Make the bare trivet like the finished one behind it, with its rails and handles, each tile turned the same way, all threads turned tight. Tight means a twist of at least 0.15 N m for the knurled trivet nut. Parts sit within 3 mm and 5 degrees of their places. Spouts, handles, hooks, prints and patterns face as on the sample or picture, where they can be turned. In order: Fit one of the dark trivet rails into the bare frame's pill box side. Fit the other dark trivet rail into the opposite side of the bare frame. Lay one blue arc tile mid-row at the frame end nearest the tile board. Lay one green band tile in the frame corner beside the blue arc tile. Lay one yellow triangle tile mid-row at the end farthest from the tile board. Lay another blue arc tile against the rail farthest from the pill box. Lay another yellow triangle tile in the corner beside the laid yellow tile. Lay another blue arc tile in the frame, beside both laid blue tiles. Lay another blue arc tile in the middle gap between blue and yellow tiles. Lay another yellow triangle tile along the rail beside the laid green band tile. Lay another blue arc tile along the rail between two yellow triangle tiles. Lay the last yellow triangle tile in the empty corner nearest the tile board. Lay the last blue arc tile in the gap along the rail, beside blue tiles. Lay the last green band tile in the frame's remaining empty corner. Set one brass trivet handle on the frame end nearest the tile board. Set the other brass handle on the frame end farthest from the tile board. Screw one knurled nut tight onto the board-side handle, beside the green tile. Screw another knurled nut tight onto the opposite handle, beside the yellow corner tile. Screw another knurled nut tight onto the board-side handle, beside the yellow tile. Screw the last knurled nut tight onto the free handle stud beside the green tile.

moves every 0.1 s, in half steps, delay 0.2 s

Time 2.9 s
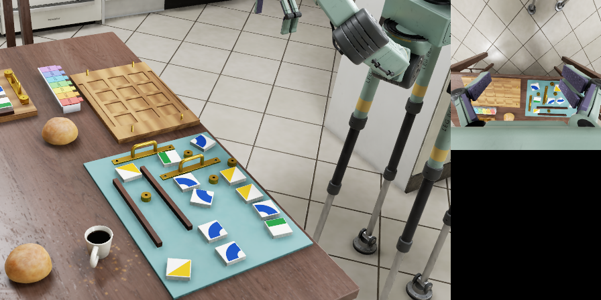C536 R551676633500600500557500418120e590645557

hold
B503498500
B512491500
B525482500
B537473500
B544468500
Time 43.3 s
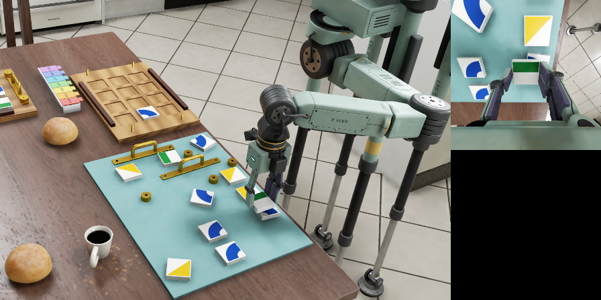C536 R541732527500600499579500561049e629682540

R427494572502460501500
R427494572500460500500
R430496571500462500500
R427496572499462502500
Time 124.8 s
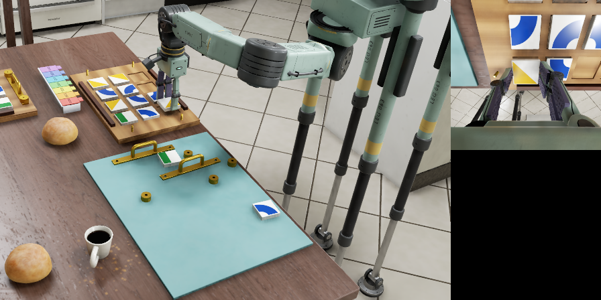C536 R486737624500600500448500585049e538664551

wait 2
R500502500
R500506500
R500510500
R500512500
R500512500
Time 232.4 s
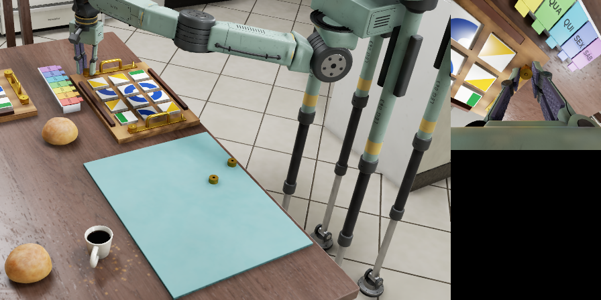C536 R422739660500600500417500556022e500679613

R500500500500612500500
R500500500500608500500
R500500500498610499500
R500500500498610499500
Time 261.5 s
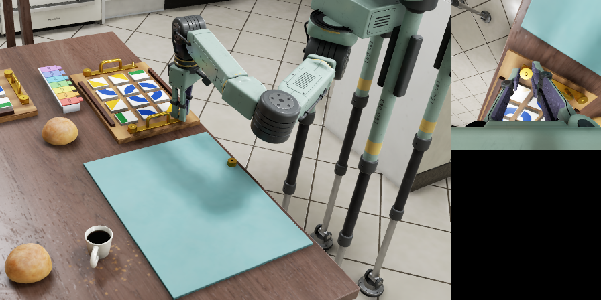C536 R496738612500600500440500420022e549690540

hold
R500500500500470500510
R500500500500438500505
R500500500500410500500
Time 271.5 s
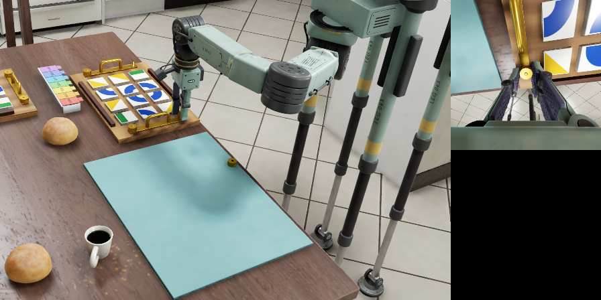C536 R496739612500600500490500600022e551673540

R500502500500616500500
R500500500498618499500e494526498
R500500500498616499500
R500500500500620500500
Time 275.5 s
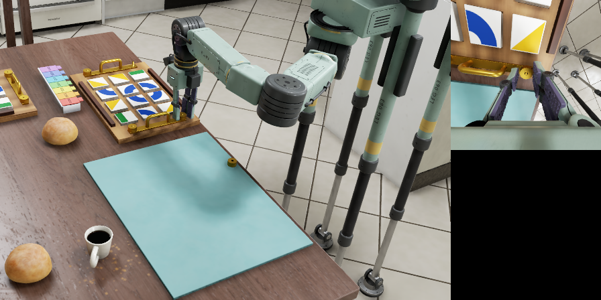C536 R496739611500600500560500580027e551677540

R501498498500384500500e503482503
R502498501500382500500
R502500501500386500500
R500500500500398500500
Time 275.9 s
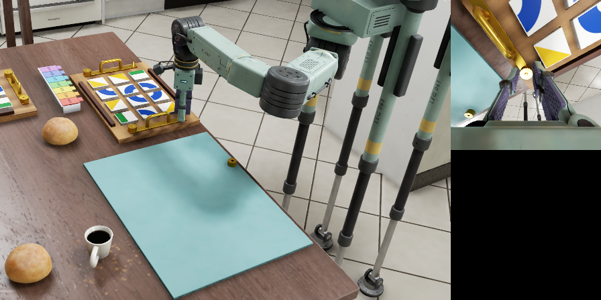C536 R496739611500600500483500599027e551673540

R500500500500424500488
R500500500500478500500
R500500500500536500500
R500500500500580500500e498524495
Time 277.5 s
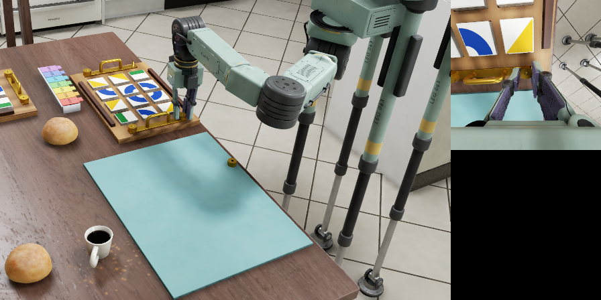C536 R496739612500600500598500520022e550681539

R500500500500606500500e499522497
R500500500500610500500
R500500500500610500500
R502500501500606500500
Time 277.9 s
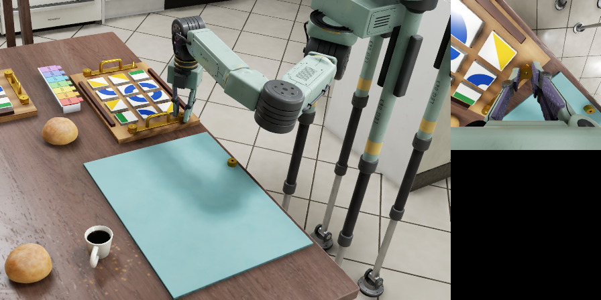C536 R496739612500600500584500445022e550685539

R502500501500604500500
R502500501500594500500
R502500501500578500500
R502500501500558500500
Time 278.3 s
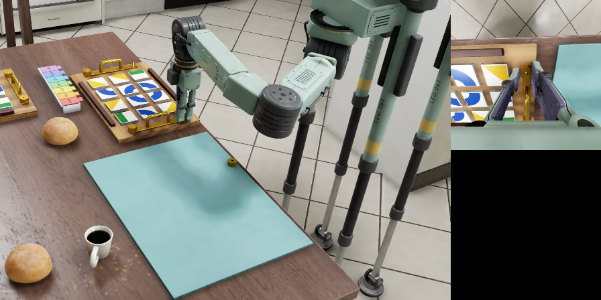C536 R496739612500600500527500404022e549687539

R502500501500544500500
R500500500500530500500e501512498
R500500500500522500500
R500500500500512500500
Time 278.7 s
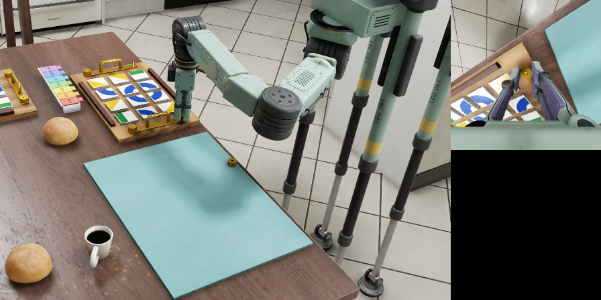C536 R496739612500600500494500400022e549689539

hold
hold
R500500500500502500510
R500500500500502500506
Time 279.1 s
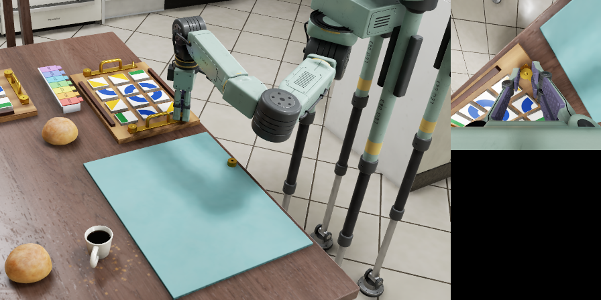C536 R496739612500600500490500401022e549689539

hold
hold
R500500500500496500500
R500500500500474500500
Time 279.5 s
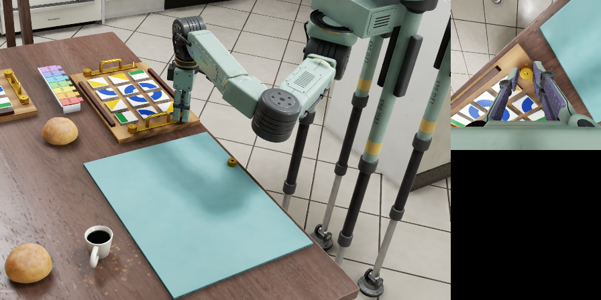C536 R496739612500600500489500401028e549689539

R500500500500446500500
R500500500500420500500
R500500500500400500500
R500500500500394500500
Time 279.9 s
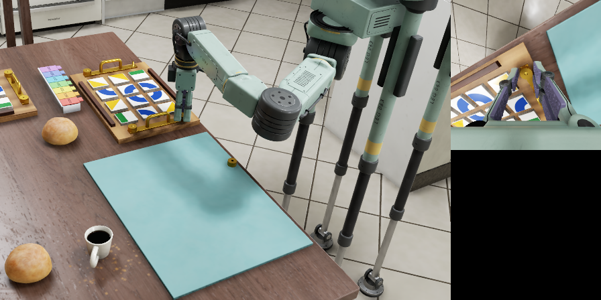C536 R496739612500600500532500405028e549688539

R500500500500394500500
R500500500502394501500
R498500499502392501500e502494501
R498500499500392500500
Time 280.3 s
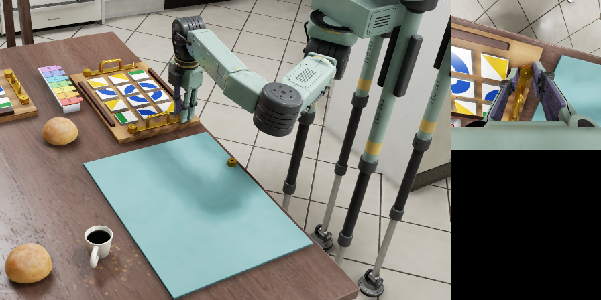C536 R496739612500600500588500453028e550684539

R500500500500394500500
R501500498500408500500
R501498498500426500500
R500488500500456500500
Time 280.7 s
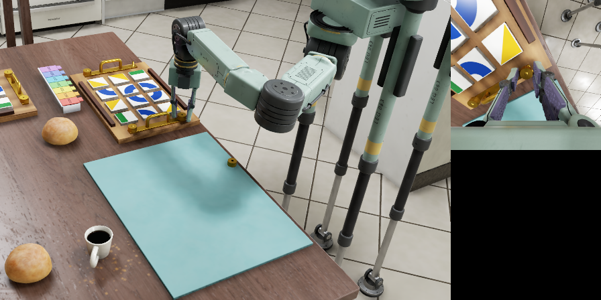C536 R496739612500600500598500521028e550682539

R503478499500482500500
R512472487500490500500
R522476472500486500500
R533482457500476500500
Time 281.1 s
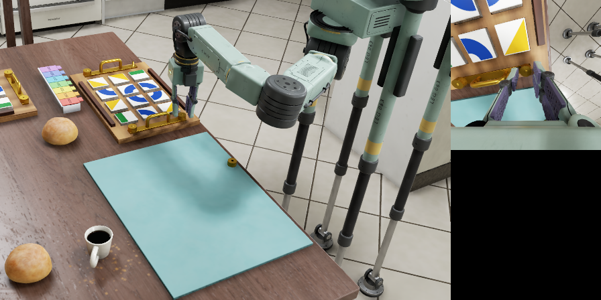C536 R498735610500600500593500536028e552679539

R538488449500468500506
R542492446500464500500
R544496445501460498500
R544498445501460498500e579506481
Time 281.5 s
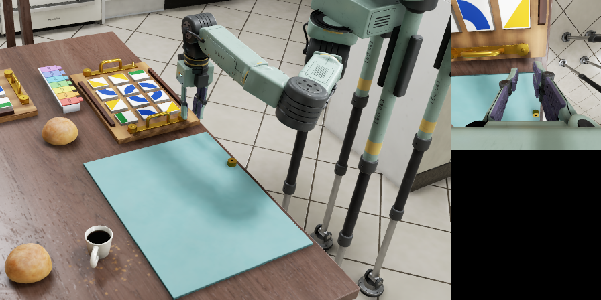C536 R506732600500600500582500557034e565677534

R545498443500460500500
R545500443500460500500
R547500444498460499500
R544502445498462499500
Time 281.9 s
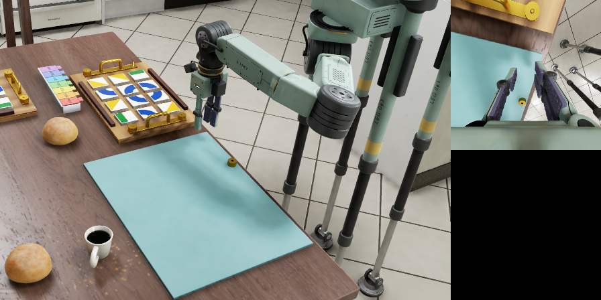C536 R514732590500600500566500576034e583679531

R544502445498462499500
R545506443501460498500
R543508448501464498500
R539510453500468500500
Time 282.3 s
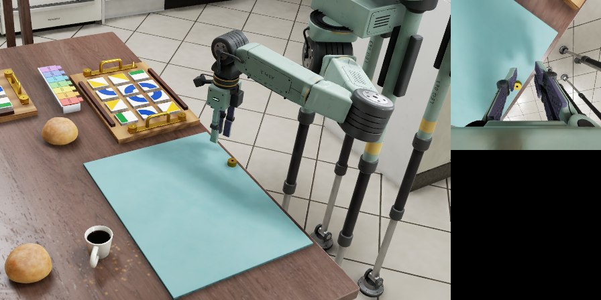C536 R525733577500600500539500592034e601679532

R532512459498472499500
R523514470498484499500
R515518480500494500500
R508514490500498500500
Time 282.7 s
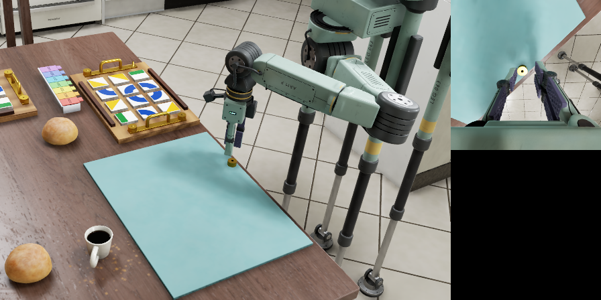C536 R531736570500600500524500597034e613680534

hold
R500502500
hold
hold
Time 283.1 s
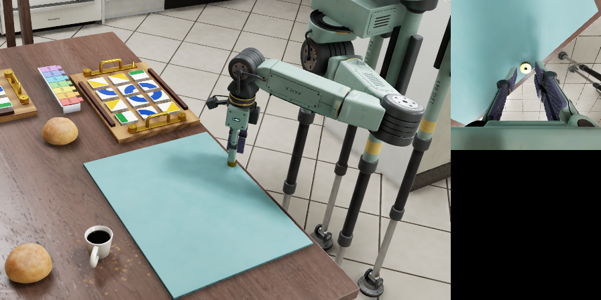C536 R532737569500600500523500597034e615681534

hold
R498506499
R498512499
R500520500
R500524500
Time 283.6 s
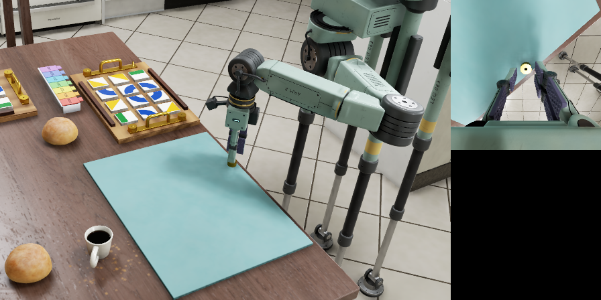C536 R532739569500600500523500597034e615682534

R500520500
R500514500
hold
hold
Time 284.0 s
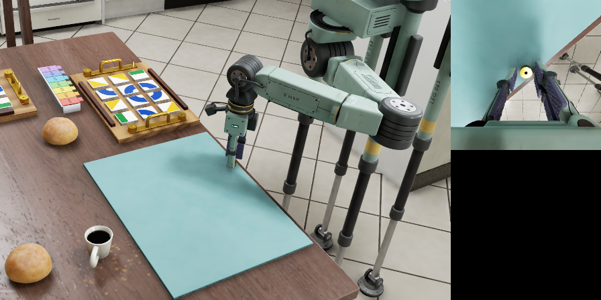C536 R532742569500600500523500597034e615684534

hold
R500500500500500500485
hold
hold
hold
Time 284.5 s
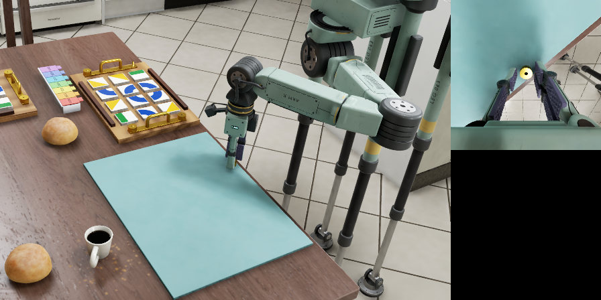C536 R532743569500600500523500597029e615684534

hold
hold
R500500500500500500495
hold
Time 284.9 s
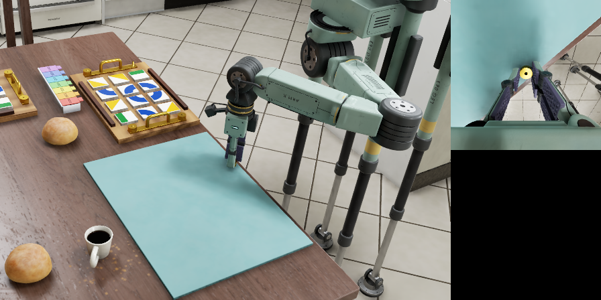C536 R532743569500600500523500597022e615684534

hold
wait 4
R500488500
R498474504
R487462521500494500500e472484495
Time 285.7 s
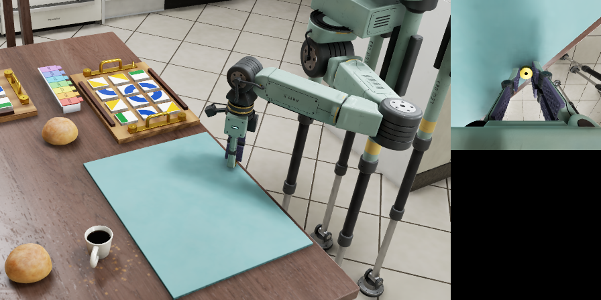C536 R532741569500600500523500597022e615684534

R473458541500488500500
R458464561500476500500
R451472573500466500500
R448480578502462501500
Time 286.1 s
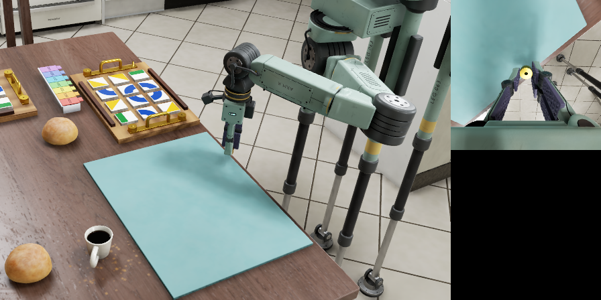C536 R525733578500600499511501599022e605678532

R448484578502460501500
R446488579502460501500
R446490579500460500500
R446492579500460500500
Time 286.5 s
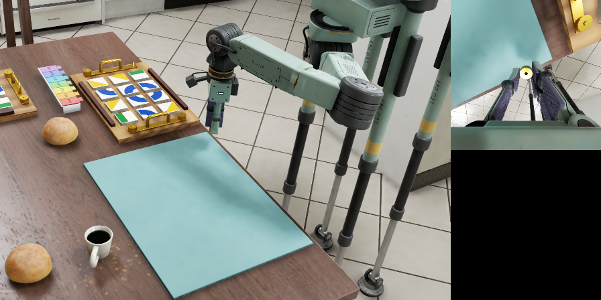C536 R514730594500600500483500599022e583670533

R448494580502460501500
R448496580502458501500
R447496578501458503500
R446496579501458503500e409480549
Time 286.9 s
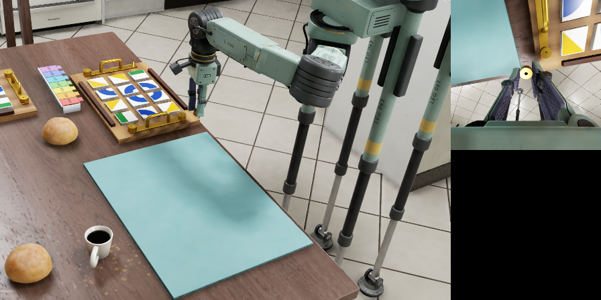C536 R504729608501600500459501591022e561662539

R448498580502460501500e407506548
R448500578500460500500e407522548
R446500579500460500500e415510554
R446500579499460502500e425492562
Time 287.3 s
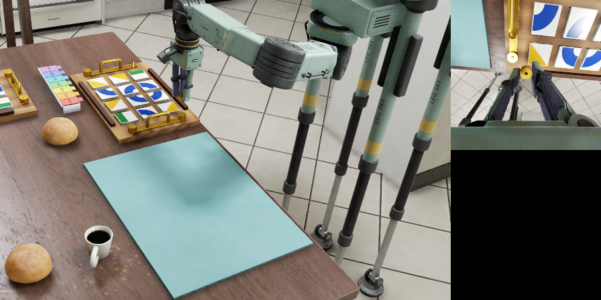C536 R493729625501600500434501575022e541662549

R446500579501460503500e431488569
R448500580501460503500e434494572
R447500578500460500500e440494573
R446502579500460500500
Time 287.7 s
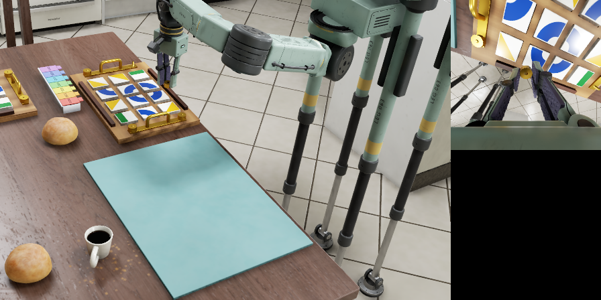C536 R481729641501600500416501554022e526661563

R446502579501460503500
R448502580501460503500
R448502578501460503500
R446504579500460500500
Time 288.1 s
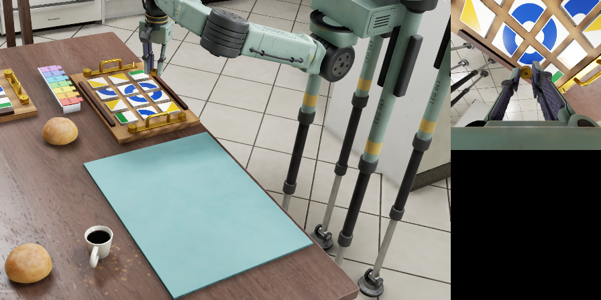C536 R469730659501600500403501524022e515660579

R447506576499462502500
R451508573501468503500
R456510564501476503500
R468512545
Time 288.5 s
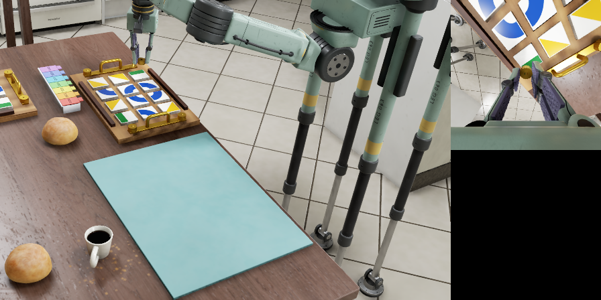C536 R458731675501600500400501499022e507661597

R480512528502496501500
R491512511
R497508503
R500502500499500502500
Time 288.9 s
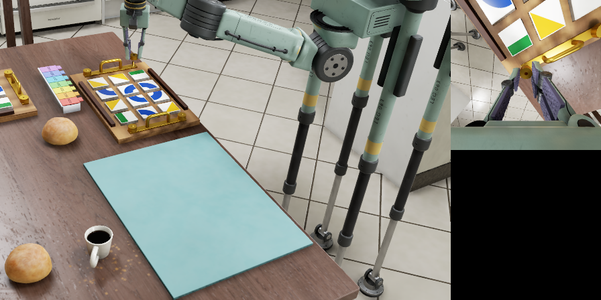C536 R454733680501600500400501495022e504664605

hold
R500500500
hold
hold
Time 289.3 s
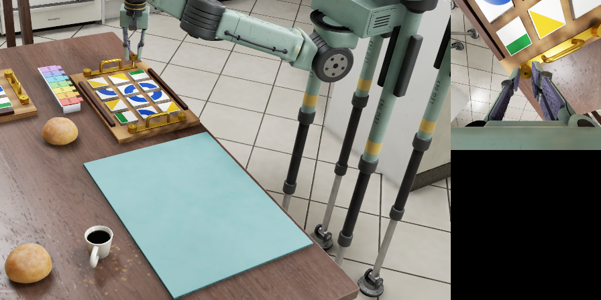C536 R454733680500600500400500495022e504664605

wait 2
R500504500
R500508500
R500512500
R500512500
R500510500
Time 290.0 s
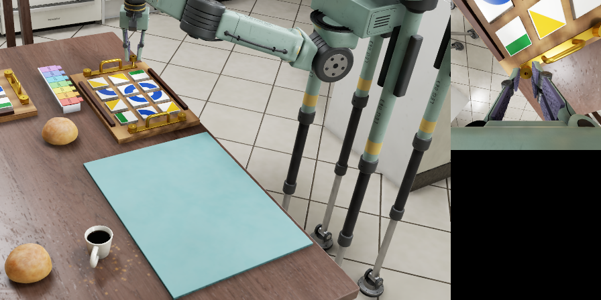C536 R454735680500600500400500495022e504665605

R500510500
R500510500
R500510500
R500506500
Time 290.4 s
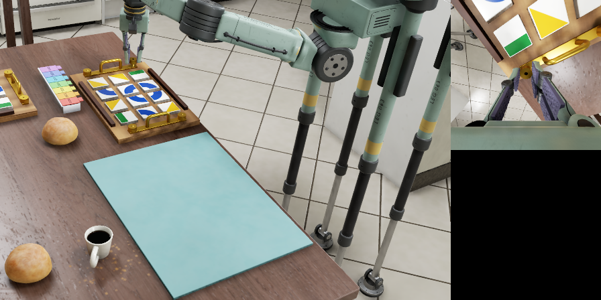C536 R454737680500600500400500495022e503666605

hold
R500502500
hold
R500502500500504500500
R500502500500530500500
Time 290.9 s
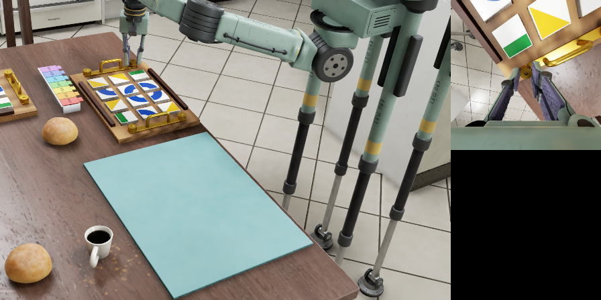C536 R454738680500600500400500495022e503666605

R500502500500560500500
R500502500500590500500
R500502500500608500500
R500502500500618500500
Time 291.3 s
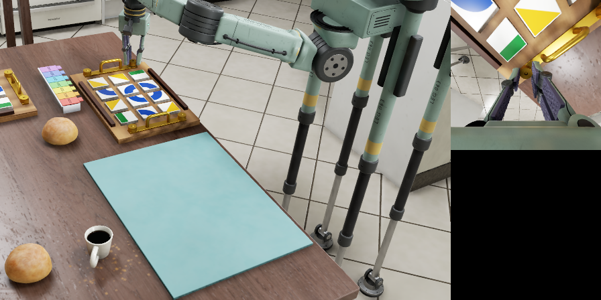C536 R454738680500600500409500541022e503668604

R498502499500618500500
R498502499500620500500
R498502499500620500500
R498502499500618500500
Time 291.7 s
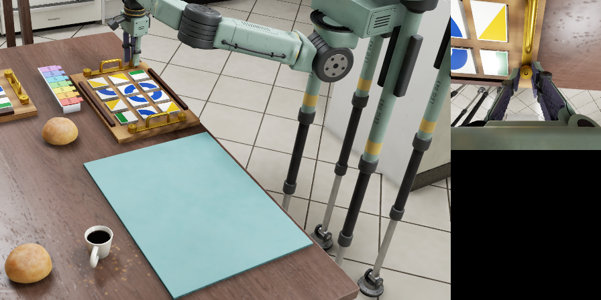C536 R454738680500600500469500595022e502671603

R498502499500620500500
R498502499500620500500
R498502499500620500500
R499502502500620500500
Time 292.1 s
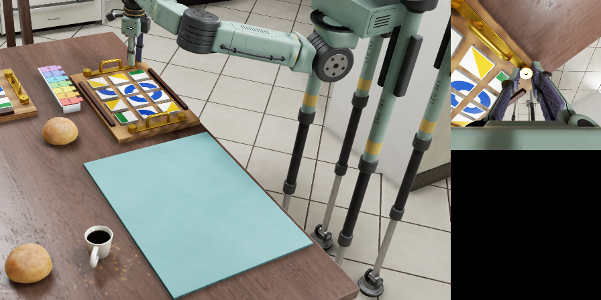C536 R454738680500600500550500587022e502674603

R499502502500618500500
R499502502500618500500
R500502500500620500500
R500502500500620500500
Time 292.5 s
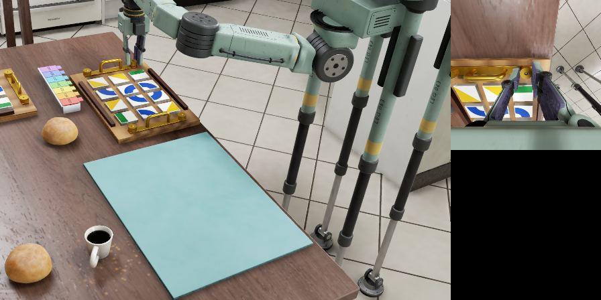C536 R454738680500600500598500521022e502676603

R499502502500618500500
R499502502500620500500
R500502500500618500500
R500502500500620500500
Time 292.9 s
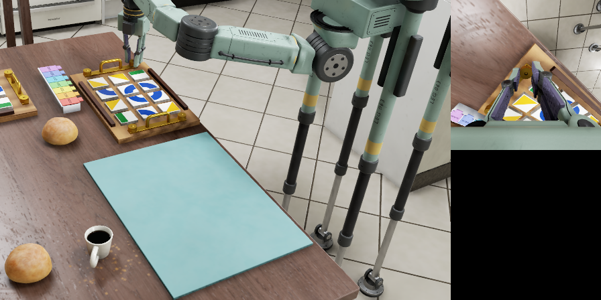C536 R454738680500600500587500451022e501678603

R500502500500618500500
R500502500500618500500
R500502500500616500500
R500502500500618500500
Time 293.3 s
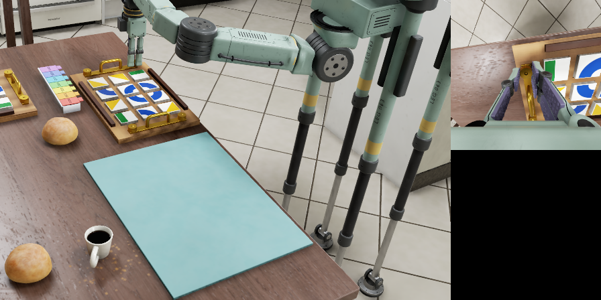C536 R454738680500600500512500401022e501680603

R500502500500616500500
R500502500500602500500
R500502500500582500500
R500502500500550500500
